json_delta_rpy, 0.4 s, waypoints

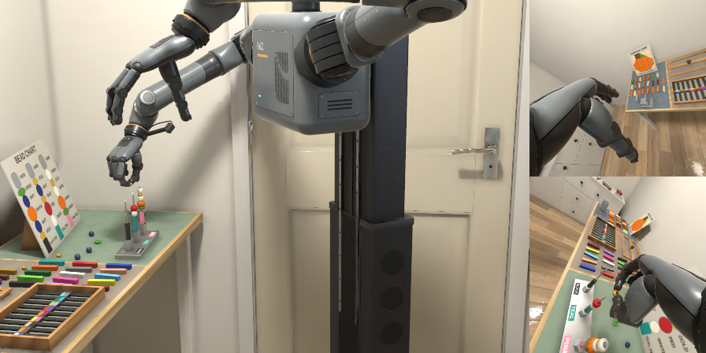R 373 -451 173, 4 4 -100, 79 61 6, 1, tips 17 32 107, 25 55 109, 6 44 65, -13 41 58. L 464 274 471, 6 -1 -100, -100 0 -6, 96, tips 17 13 122, 29 -106 123, 6 -107 125, -18 -107 121. Base. Camera 723 1416 639, -36 -90 -23, -93 38 -2

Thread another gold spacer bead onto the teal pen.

{"right": {"position": {"x": -1.2, "y": 2.7, "z": -1.2}, "rotation": {"roll": 0.2, "pitch": 0.1, "yaw": 0.2}, "grip": 0.00, "thumb": {"thumb_x": 0.9, "thumb_y": 3.8, "thumb_z": -0.8}, "index": {"index_x": 0.1, "index_y": -3.2, "index_z": -1.3}, "middle": {"middle_x": 0.0, "middle_y": 0.0, "middle_z": -0.1}, "ring": {"ring_x": 0.1, "ring_y": 0.0, "ring_z": -0.1}}, "left": {"position": {"x": 0.4, "y": -1.1, "z": -0.2}, "rotation": {"roll": 0.3, "pitch": 0.0, "yaw": 0.0}}, "base": {"forward": 0.1, "left": -0.1, "turn_left": -0.1}}
